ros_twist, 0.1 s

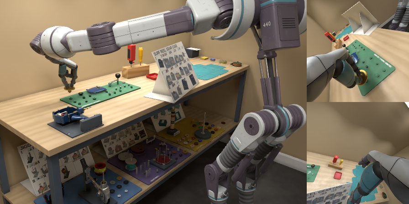R 597 68 567, 0 0 -100, 100 0 0, 119, tips 21 -14 152, 30 130 154, 6 130 155. L 580 740 95, 0 0 -100, -26 96 0, 0, tips 22 -45 153, 25 -70 155, 9 -55 79. Base. Camera -923 989 584, 83 -42 -37, -44 -90 3

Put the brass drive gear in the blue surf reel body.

right_twist: {linear: {x: 0.000, y: 0.000, z: 0.000}, angular: {x: 0.00, y: 0.00, z: 0.00}}
right_gripper: {position: 0.119}
right_thumb: {thumb_x: 0.000, thumb_y: 0.000, thumb_z: 0.000}
right_index: {index_x: 0.000, index_y: 0.000, index_z: 0.000}
right_middle: {middle_x: 0.000, middle_y: 0.000, middle_z: 0.000}
left_twist: {linear: {x: -0.021, y: 0.006, z: 0.038}, angular: {x: 0.00, y: 0.00, z: 0.00}}
left_gripper: {position: 0.000}
left_thumb: {thumb_x: 0.000, thumb_y: 0.000, thumb_z: 0.000}
left_index: {index_x: 0.000, index_y: 0.000, index_z: 0.000}
left_middle: {middle_x: 0.000, middle_y: 0.000, middle_z: 0.000}
cmd_vel: {linear: {x: 0.000, y: 0.000}, angular: {z: 0.00}}
